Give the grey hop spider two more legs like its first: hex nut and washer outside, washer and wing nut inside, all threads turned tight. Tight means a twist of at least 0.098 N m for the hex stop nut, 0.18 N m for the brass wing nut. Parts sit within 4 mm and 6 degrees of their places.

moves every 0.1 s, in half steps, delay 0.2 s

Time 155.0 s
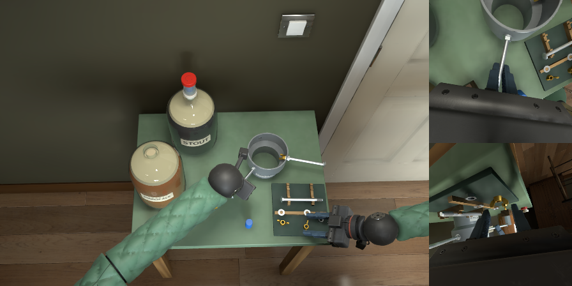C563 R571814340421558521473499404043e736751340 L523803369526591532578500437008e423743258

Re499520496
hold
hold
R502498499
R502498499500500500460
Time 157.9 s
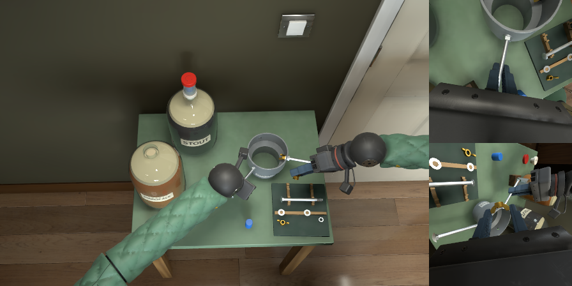C563 R558780370429570496432430479036e722735348 L523803369526591532578500437008e423743258

R465538566433548478500
R466544548449536482500
R467546522469524488500
R469542501486512494500
R475530493
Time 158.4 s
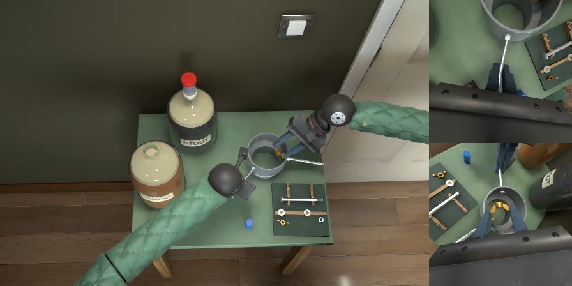C563 R549787389437575478428454552036e702736356 L523803369526591532578500437008e423743258

R486516494
R494508495
R499502496
hold
hold
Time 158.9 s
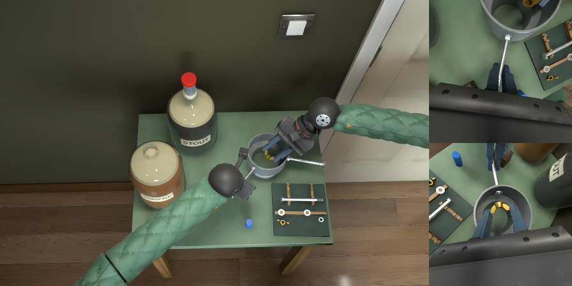C563 R543795389438575477429460558036e696739357 L523803369526591532578500437008e423743258

hold
hold
hold
R504494499
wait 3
R497504497
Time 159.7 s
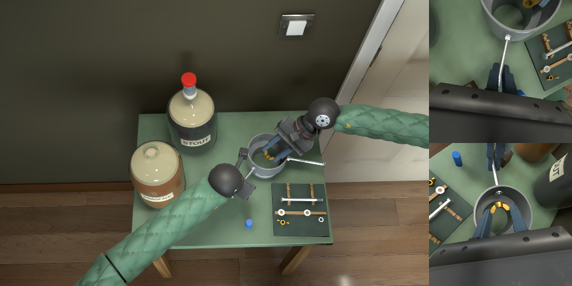C563 R543795389438575477429460558036e696739357 L523803369526591532578500437008e423743258

R490510495
R483516492
R481520491502498499500
R481522493
R484518494
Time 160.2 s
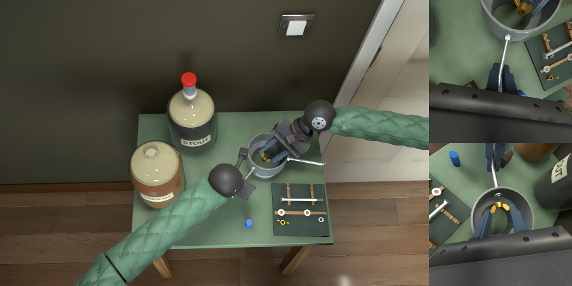C563 R540798388438575477429460558036e693740358 L523803369526591532578500437008e423743258

R490512493
R493506492
R496502493
R496500493
R496498493
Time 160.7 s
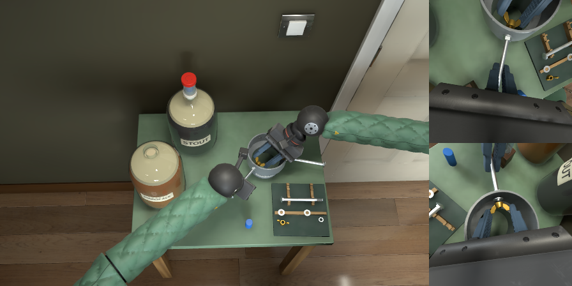C563 R536802386439575477429459557036e690743358 L523803369526591532578500437008e423743258

R498496492
hold
R501496496
R501496498
R501496498499500498500
R501496498490500488500
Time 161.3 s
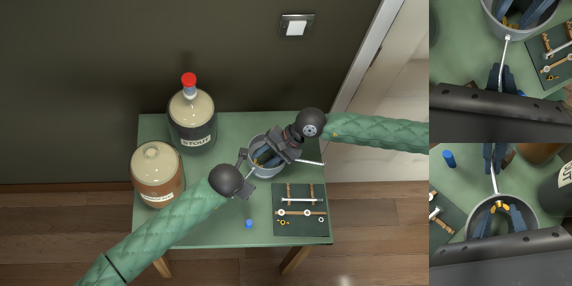C563 R535802385439575477429459557036e689743359 L523803368526591532578500437008e423743258

R503498497481498477500
R503498495471498465500
R503498495467500458500
R503498497466500456500
R505496496464500454500
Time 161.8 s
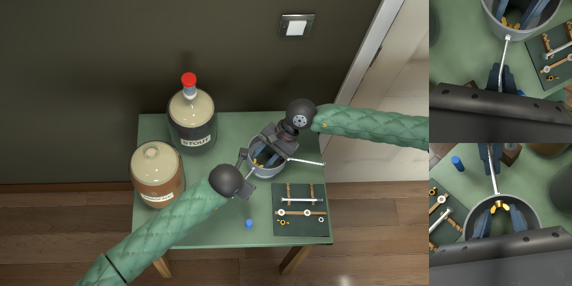C563 R536802385454581464423483561036e681739360 L523803368525591532578500438008e423743258

R505496496464500456500
R506496498467500460500
R506494500473500464500
R506494500479500473500
R506496500489500483500
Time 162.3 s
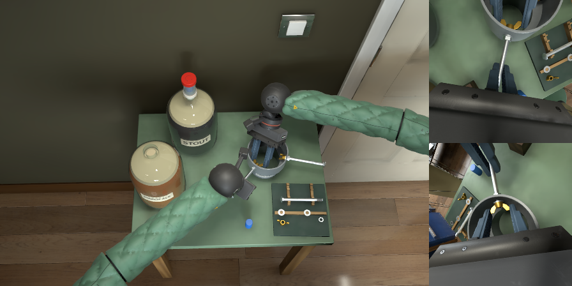C563 R536802385485578439426532559036e658736361 L523803369525591532578500438008e423743259

R506496500
hold
hold
R503496497500500500500
hold
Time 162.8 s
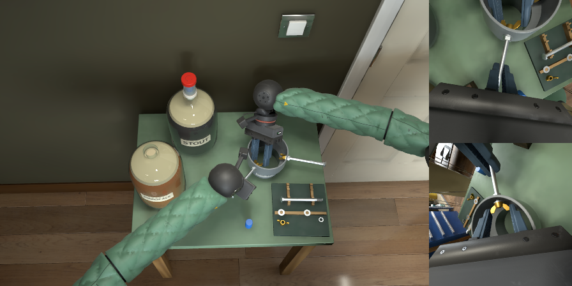C563 R537802385493574433430544556036e650736360 L523803369526591532578500437008e423743259

hold
R502496499
R503496497
hold
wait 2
R504496499500500500510
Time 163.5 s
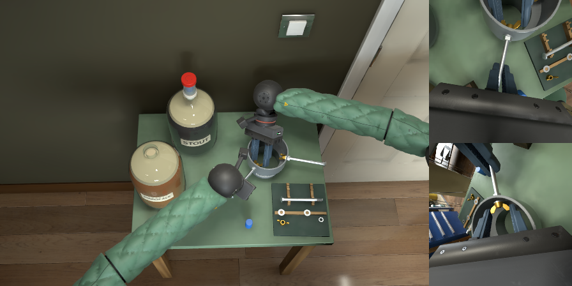C563 R537802384493574433430544556036e650736360 L523803369526591532578500437008e423743258

R503496497500500500507
hold
hold
R502498499
R502496501509498502500
R503492503523496506500
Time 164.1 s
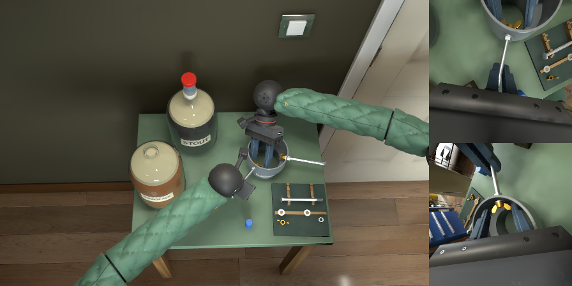C563 R537802384493574433430544556043e650736360 L523803369526591532578500437008e423743259

R505486503538494508500
R507484502546492509500
R504486501553492509500
R502488501553492511500
R503492503545494510500
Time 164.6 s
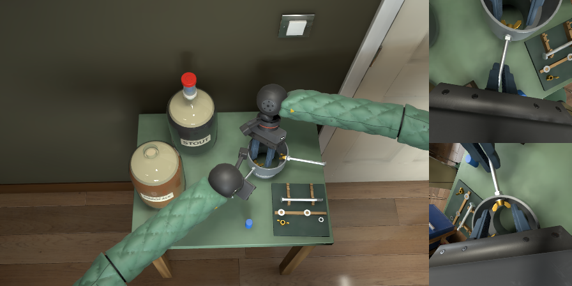C563 R537800385491589456425523562043e656728360 L523803369526591532578500437008e423743259

R503492503531496507490
R504496499518498503500
R505502494
R505510494
R503518495
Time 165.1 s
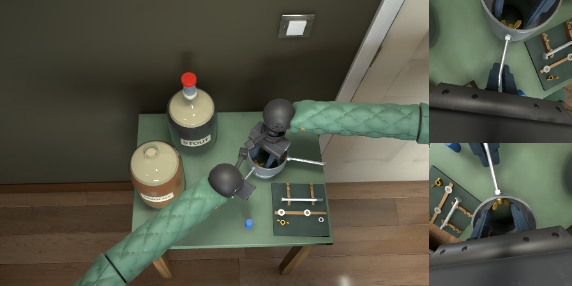C563 R538799386487598484422500563034e664716359 L523803369526591532578500437008e423743259

R503522497
R503520497500500500477
R503510497
R501494498
R498478501
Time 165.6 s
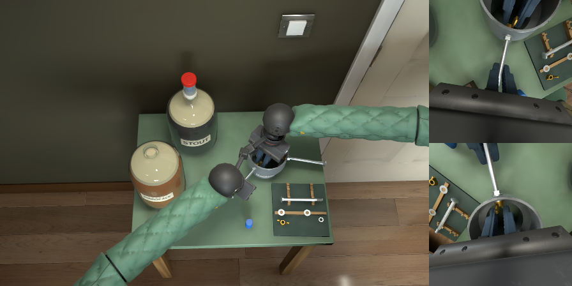C563 R538804385487598484422500563011e664718360 L523803368526591531578500437008e423743259

R496468501
R495472504
R490480507
R486490510
R485494513
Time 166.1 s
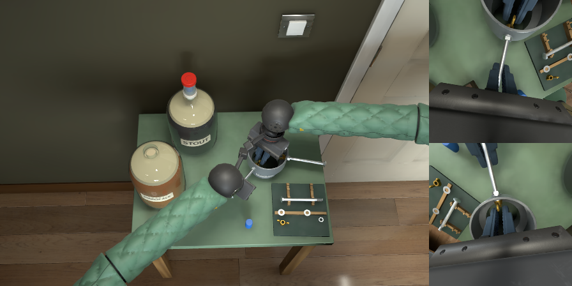C563 R537800386487598484422500563010e663716359 L523803369526591532578500437008e423743259

R488492510
R495488506
R505488496
R515488487
R522492483
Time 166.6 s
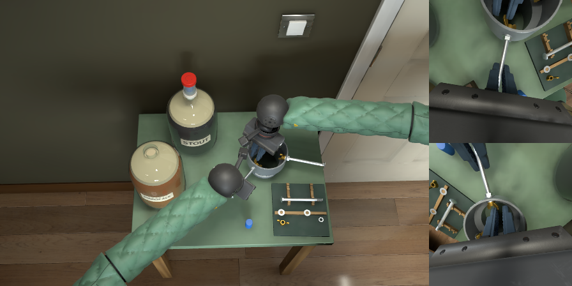C563 R533798389487598484422500563010e659716359 L523803369526591532578500438008e423743259

R526494482500500500523
R521498486
hold
hold
hold
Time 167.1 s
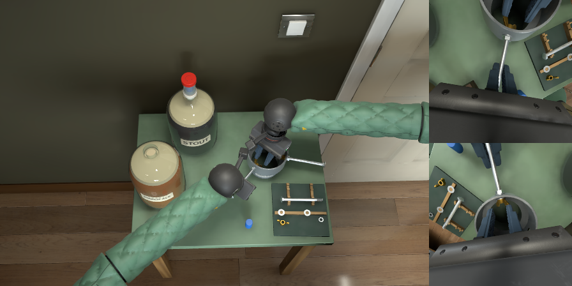C563 R538797385487598484422500563033e664715359 L523803369526591532578500437008e423743259

hold
R503498497
R501506498
R499516498501500502500
R499524498
R501528498
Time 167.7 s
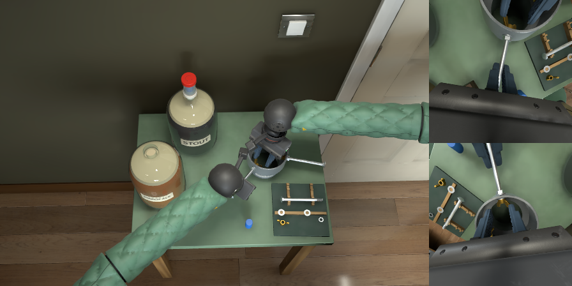C563 R538798385487598484422500563033e664715359 L523803369526591532578500437008e423743259

R503526495
R503520495500500500476
R501504498
R498488501
R496472501
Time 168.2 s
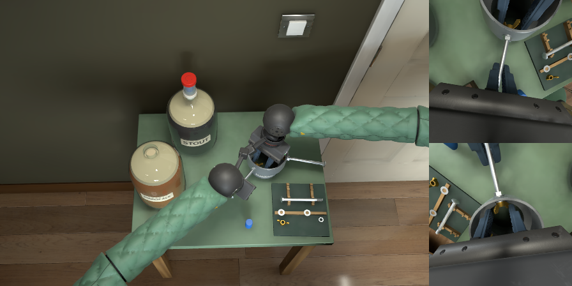C563 R538804385486598484422499563034e664719360 L523803369526591531578500437008e423743259

R496468501
R493472506
R488486510
R484494511
R485494513
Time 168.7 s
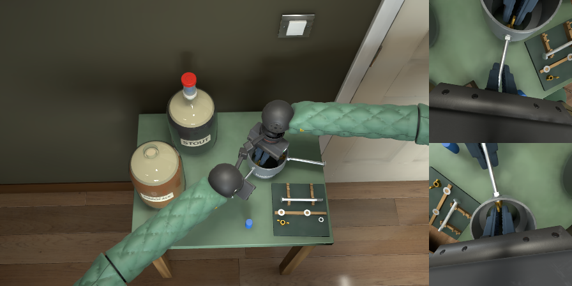C563 R536799386486598484422499563009e663717359 L523803369526591532578500438008e423743259

R492492509
R501490502
R510488491
R518488484e500496500
R524492483e506498500
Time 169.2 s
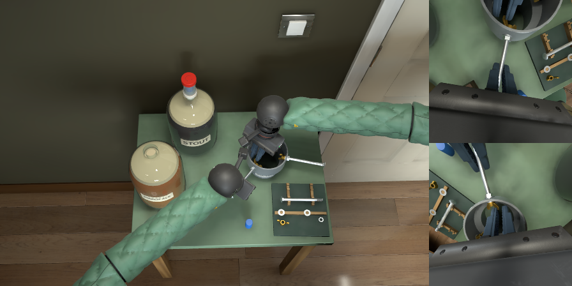C563 R533798388486598484422500563009e659717359 L523803369526591532578500438008e423743259

R522494483500500500524
R515498487
R507498494
hold
hold
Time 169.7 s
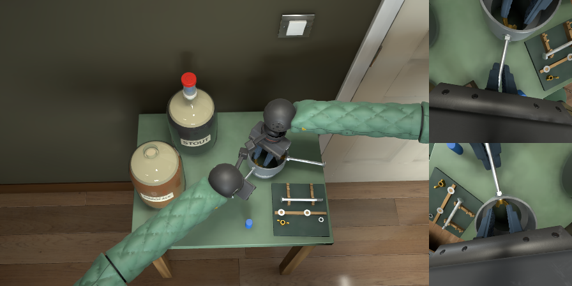C563 R537797385486598484422500563033e664714359 L523803369526591532578500437008e423743259

hold
R501506498
R502516499
R502524499
R502528499
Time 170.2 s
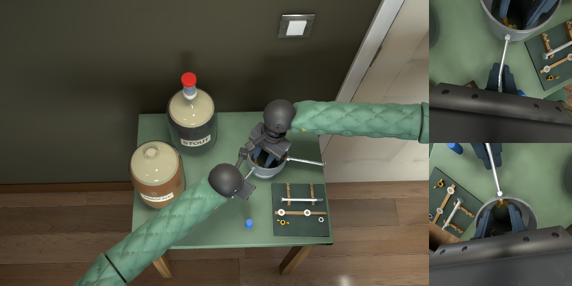C563 R537798385486598484422500563033e664714359 L523803368526591532578500437008e423743259

R503526497
R503520495499500498477
R501504498
R499488498
R498472501
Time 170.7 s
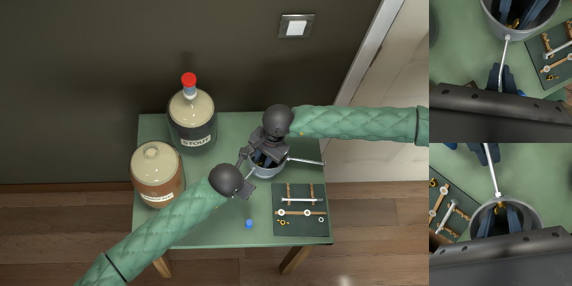C563 R537805385487598484422500563015e663718360 L523803369526591531578500437008e423743259

R497466503
R492474507
R488484510
R484492511
R485492513
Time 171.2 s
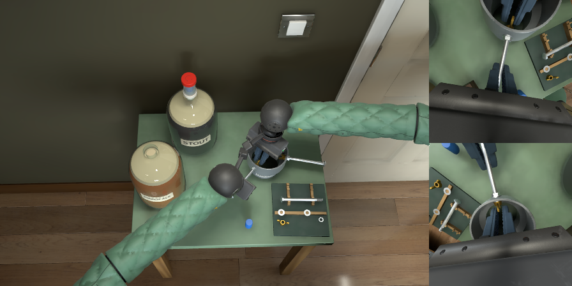C563 R536799386487598483422500563010e662716359 L523803369526591532578500438008e423743259

R492490509
R501488502
R510488491
R516488485
R522492483
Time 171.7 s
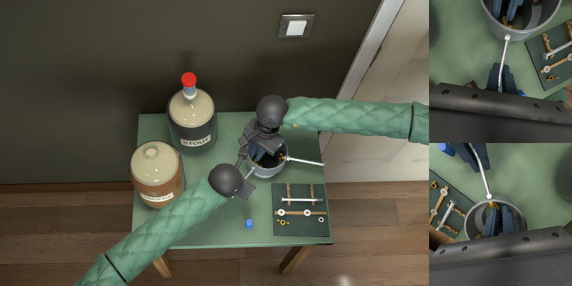C563 R533798388487598483422500563010e659716359 L523803369526591532578500438008e423743259

R524496483500500500523
hold
R507498494
hold
hold
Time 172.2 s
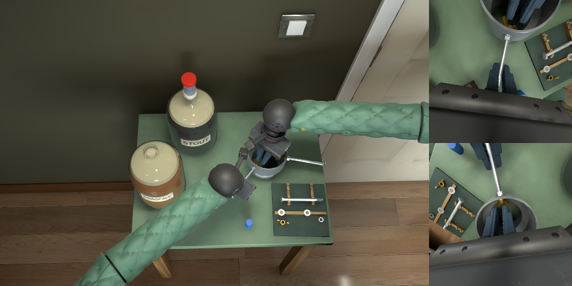C563 R537797385487598484422500563020e664714359 L523803369526591532578500438008e423743259

hold
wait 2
R502506499502500501500
R502516499
R502524499
R501528498
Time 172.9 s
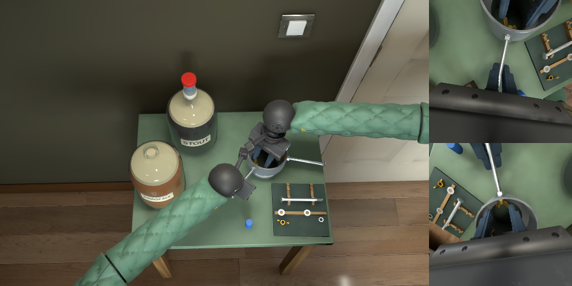C563 R537798385487598484422499563033e664715359 L523803369526591531578500437008e423743259

R503526497
R503520497500500500477
R501504498
R500488500
R496472501
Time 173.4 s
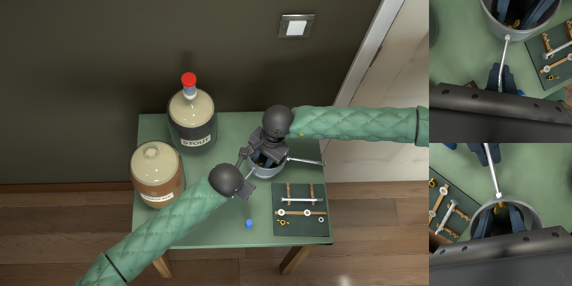C563 R537805385487598485422499563033e663718360 L523803369526591531578500437008e423743259

R496468501
R491472505
R490484509
R487492512
R485494513
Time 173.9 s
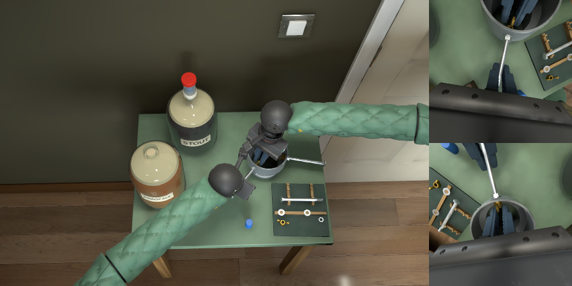C563 R535799386487598484422499563010e662716359 L523803369526591532578500438008e423743259

R490490509
R499488502
R510488493
R519488486
R524492483
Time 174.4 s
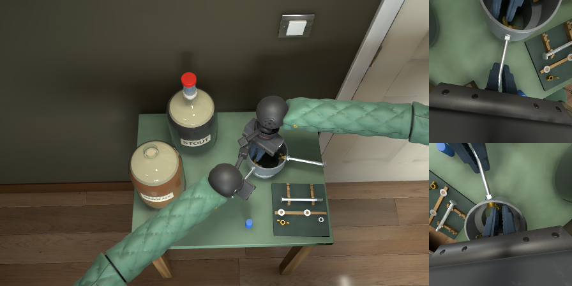C563 R533798388487598484422500563010e659716359 L523803369526591532578500438008e423743259

R523496481500500500523
R515498487
hold
hold
hold
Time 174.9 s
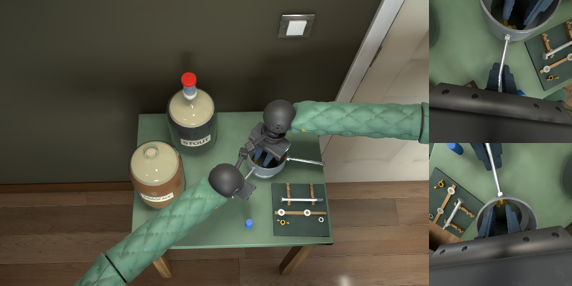C563 R537797384487598485422499563032e664714359 L523803369526591532578500437008e423743259

hold
R502508499498500501500
R502520499
R502526499
R501528498
R503526495
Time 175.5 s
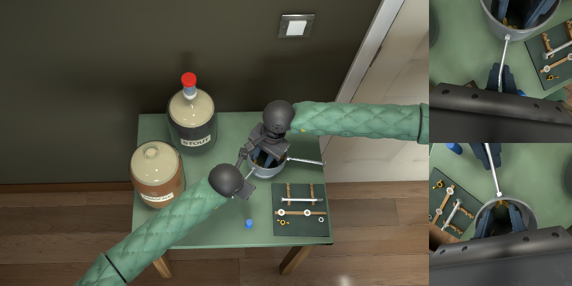C563 R537799385486598484422500563033e664716359 L523803368526591531578500437008e423743259

R503518495500500500477
R501502498
R500486500
R498472501
R497468503
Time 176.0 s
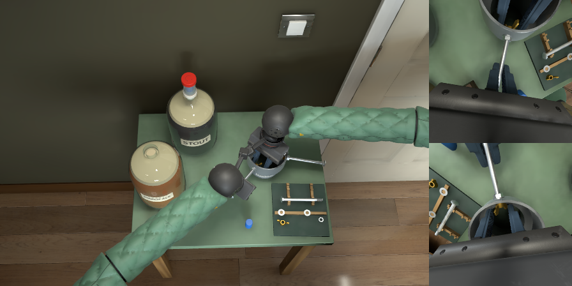C563 R537805385486598484422500563019e663719360 L523803369526591531578500437008e423743259

R492474507
R488486508
R484492511
R485494513
R492490509
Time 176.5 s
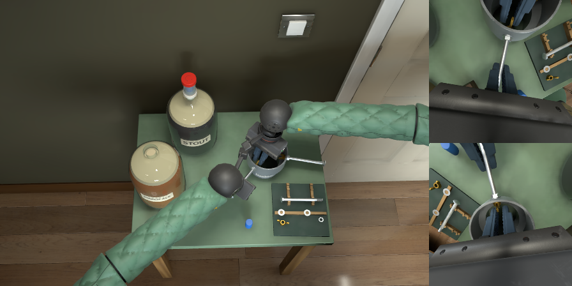C563 R535800386487598483422500563011e661717359 L522803369525591532578500438008e423743258

R499488502500500500489
R505488496
R508490493
hold
hold
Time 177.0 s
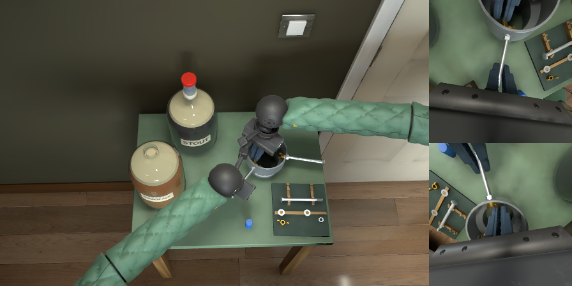C563 R533798388487598483422501563000e659717359 L523803369526591532578500438008e423743259

hold
hold
hold
R503496497
R503498497
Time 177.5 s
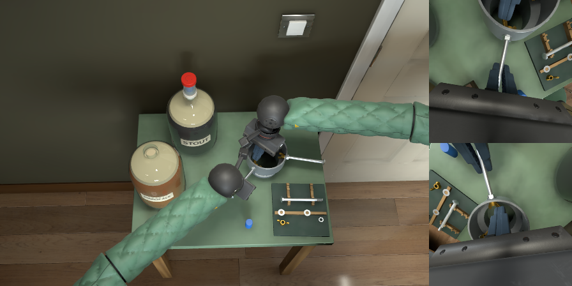C563 R533797387487598483422500563000e660716359 L523803369526591532578500437008e423743259

R503502497502502501500
R502504499
R500504500
R497506503
R497508503
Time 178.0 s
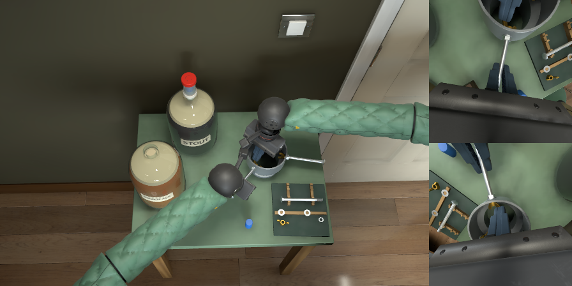C563 R533798387486598484423499563000e660716359 L523803369526591532578500438008e423743259

R496510501
R496508501e475514501
R498508501
R498508501
R500510500
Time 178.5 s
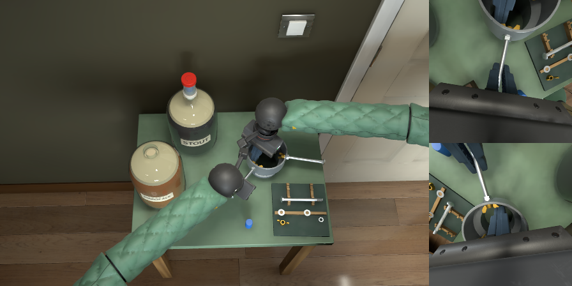C563 R532801388487598484423500563000e658717359 L523803369525591532578500438008e423743259

R500510500
R502510499
R502510499
R504512499
R503514497
